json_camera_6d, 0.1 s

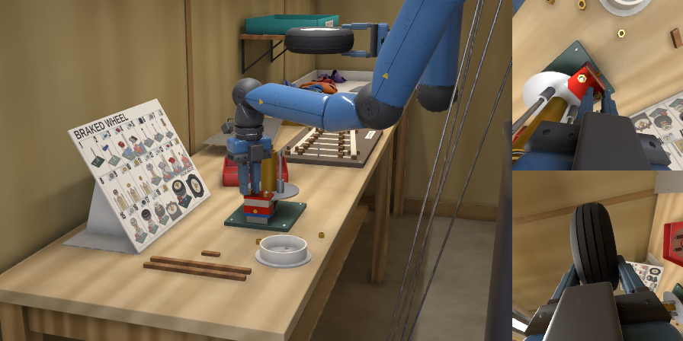R 264 -386 1904, -99 -4 16, 1 96 28, 68. L -16 42 1524, 1 96 27, -90 13 -42, 18. Camera 556, -1 -96 -28
{"right": {"position": [0.264, -0.386, 1.904], "rotation": [0.162, -0.274, 0.948, 0.008, 0.961, 0.277], "gripper": 0.068}, "left": {"position": [-0.016, 0.042, 1.524], "rotation": [0.435, 0.243, -0.867, -0.901, 0.126, -0.416], "gripper": 0.018}}

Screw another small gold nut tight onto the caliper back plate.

{"right": {"position": [0.264, -0.389, 1.902], "rotation": [0.162, -0.276, 0.948, -0.018, 0.959, 0.282], "gripper": 0.058}, "left": {"position": [-0.015, 0.041, 1.524], "rotation": [0.434, 0.244, -0.867, -0.901, 0.125, -0.416], "gripper": 0.000}}
